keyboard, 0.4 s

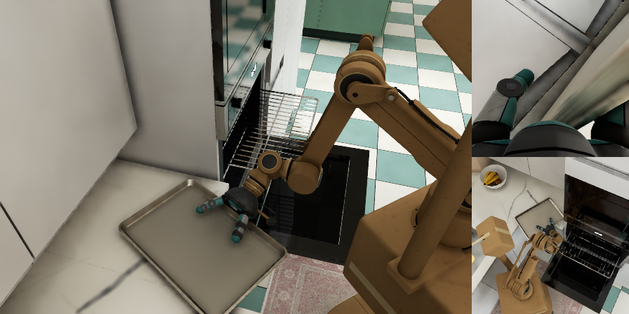R -34 888 683, -61 48 -62, -34 -87 -34, 111, tips 0 -37 127, 70 40 120, -70 40 120. Camera 874, 0 68 74, 100 0 0

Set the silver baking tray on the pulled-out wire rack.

> x22 thumb 0 24 -11
